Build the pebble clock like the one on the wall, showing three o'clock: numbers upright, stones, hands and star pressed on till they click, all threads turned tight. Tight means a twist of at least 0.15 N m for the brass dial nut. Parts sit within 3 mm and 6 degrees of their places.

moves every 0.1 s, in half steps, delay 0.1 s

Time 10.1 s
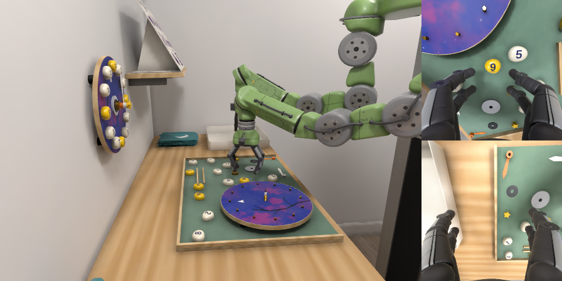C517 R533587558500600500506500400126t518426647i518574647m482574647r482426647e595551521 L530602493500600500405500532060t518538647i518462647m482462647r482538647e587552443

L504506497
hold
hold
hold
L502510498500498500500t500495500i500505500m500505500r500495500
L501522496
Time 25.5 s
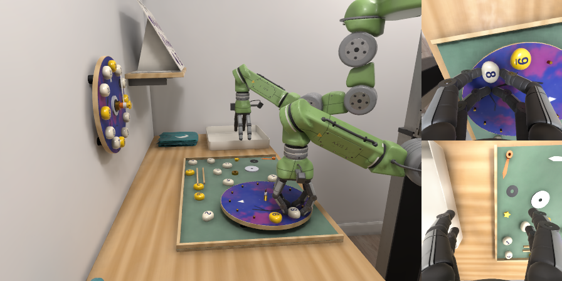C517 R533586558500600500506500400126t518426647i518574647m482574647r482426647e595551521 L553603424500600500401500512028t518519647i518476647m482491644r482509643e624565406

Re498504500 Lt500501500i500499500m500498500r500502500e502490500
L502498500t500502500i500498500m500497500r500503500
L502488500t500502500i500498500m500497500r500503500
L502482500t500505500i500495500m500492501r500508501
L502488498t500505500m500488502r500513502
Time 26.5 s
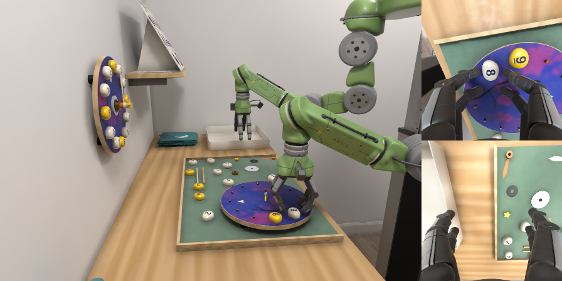C517 R533586558500600500506500400126t518426647i518574647m482574647r482426647e595551521 L553601424500600500401500512039t518527647i518472647m482475646r482525646e625562406

L506486501t500488499i500512500m500511500r500489500
L504488499t500494500i500512500m500505500r500495500
Lt500496500i500505500m500505500r500495500
Lt500499500i500502500m500501500r500499500
L502502500t500492497i500509496m500511496r500489496
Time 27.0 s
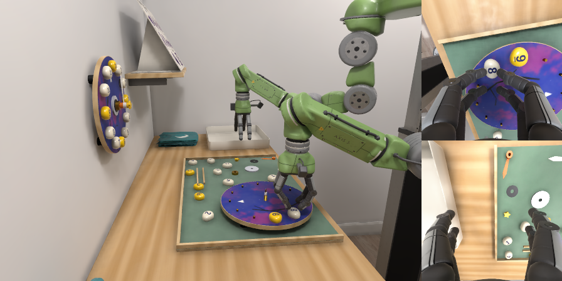C517 R533586558500600500506500400126t518426647i518574647m482574647r482426647e595551521 L554599424500600500401500512015t518515647i518484647m482485647r482516646e625561406

L504510499t500499500i500502500m500502500r500498500
L506516499t500494498i500510497m500509497r500491497
L508522498t500492497i500512496m500511496r500489496
L507526496t500496499i500505499m500505498r500495498
Lt500496499i500504499m500501500r500499500
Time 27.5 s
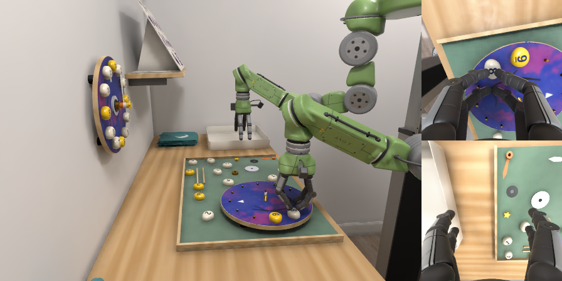C517 R534586558500600500506500400126t518426647i518574647m482574647r482426647e595551521 L554600424499600500401499512007t519512646i518489644m482494644r482507644e626562406

hold
hold
Lr500499500
L507522496m500501499
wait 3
Le500520500
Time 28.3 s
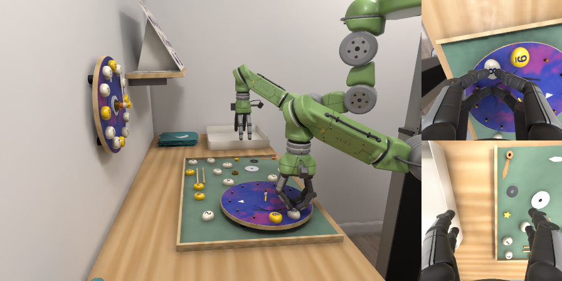C517 R533586558500600500506500400126t518426647i518574647m482574647r482426647e595551521 L554601424498600499401498512007t519512645i518489644m482493644r482507644e626563406

Rt500501500i500499500m500499500r500501500 Lr500499499
R499504494500496500500t500507500i500494500m500494500r500506500 L504512497t500499500i500502501m500498501r500502500
R496510489500492500500t500512500i500488500m500488500r500512500e503500495 L502498498t500504501i500496502m500492502r500508501e498504500
R492516483500486500500t500511500i500489500m500489500r500511500e502500491 L500486498t500510501i500490502m500486502r500514502
R489516478500478500500t500509499i500490499m500490499r500510499 L500476498t500510501i500488502m500486502r500513502
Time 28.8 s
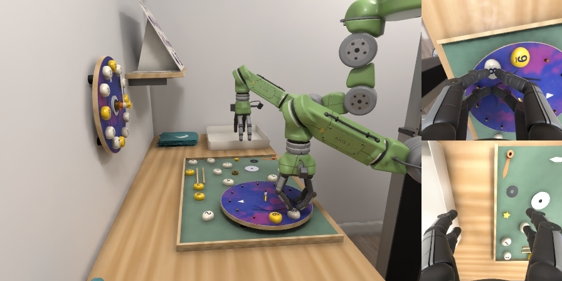C517 R533588557500600500509500400117t518433647i518567647m482567647r482433647e595552520 L554600424499600499401499512008t519513646i518489645m482491645r482510645e625564406

R486514470500470502500t500506500i500489500m500489500r500511500 L500474480
R485516464500466502500t500505500i500489500m500489500r500511500 L496478452
R482516463500462500500t500505500i500488500m500488500r500512500 L493480434t500501500
R480514461500460500500t500507500i500489500m500489500r500511500 L491484428
R479514459500460500500t500508500i500490500m500490500r500510500 L491488428
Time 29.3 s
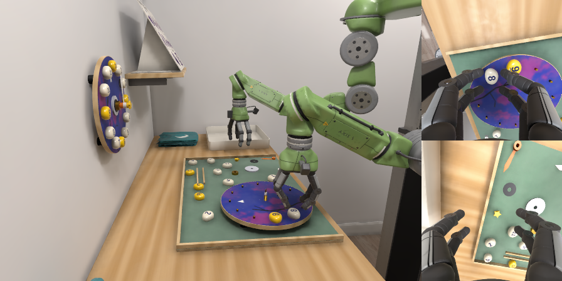C517 R528593549500600500537500407088t518445647i518550647m482550647r482450647e594554518 L553594415500600501401500512029t519522647i518478646m482477646r482522646e624559405

R481514459500460500500t500508500i500495500m500495500r500505500 L491488428
R484514460500458502500t500509500i500497500m500497500r500503500 L493486428
R484512462500460502500t500499500i500497500m500497500r500503500 L493488428
R484512462500460500500t500514499i500474495m500474495r500526495 L493488428
R482512463500460500500t500503500i500499500m500499500r500501500 L491488428
